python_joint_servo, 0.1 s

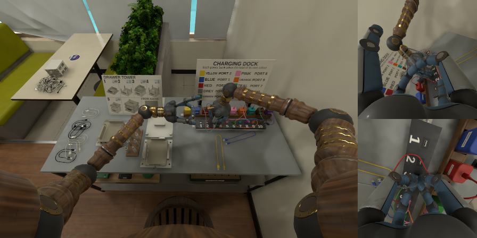R joints 49 71 -106 89 75 -71 74, 694 -259 65, -1 9 -100, 86 -51 -6, 6, tips 0 -17 178, 13 1 179, 0 9 178, -11 -1 177. L joints 54 32 -86 95 118 -55 8, 610 -95 260, -1 -100 0, -100 1 0, 0, tips 0 9 162, 116 0 177, 0 -9 162, -116 0 177. Torso joints 511. Base. Head 0 54. Camera 112 -2 886, 58 0 -81, 0 -100 0
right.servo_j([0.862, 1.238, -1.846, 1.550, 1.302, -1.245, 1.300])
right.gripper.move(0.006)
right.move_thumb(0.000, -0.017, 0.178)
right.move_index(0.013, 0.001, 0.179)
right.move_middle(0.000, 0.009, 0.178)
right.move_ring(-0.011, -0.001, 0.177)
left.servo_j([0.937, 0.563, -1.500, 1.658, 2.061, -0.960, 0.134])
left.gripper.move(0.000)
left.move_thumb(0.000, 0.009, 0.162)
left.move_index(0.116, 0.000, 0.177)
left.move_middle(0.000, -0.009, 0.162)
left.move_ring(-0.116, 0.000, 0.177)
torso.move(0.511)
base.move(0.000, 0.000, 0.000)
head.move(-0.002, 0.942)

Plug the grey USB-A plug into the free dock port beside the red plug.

right.servo_j([0.856, 1.239, -1.848, 1.541, 1.312, -1.246, 1.230])
right.gripper.move(0.000)
right.move_thumb(0.000, -0.007, 0.173)
right.move_index(-0.003, 0.000, 0.170)
right.move_middle(0.000, -0.005, 0.169)
right.move_ring(0.001, 0.000, 0.170)
left.servo_j([0.938, 0.563, -1.501, 1.659, 2.060, -0.960, 0.134])
left.move_thumb(0.000, 0.004, 0.158)
left.move_middle(0.000, -0.002, 0.158)
left.move_ring(-0.116, 0.000, 0.176)
head.move(-0.001, 0.943)
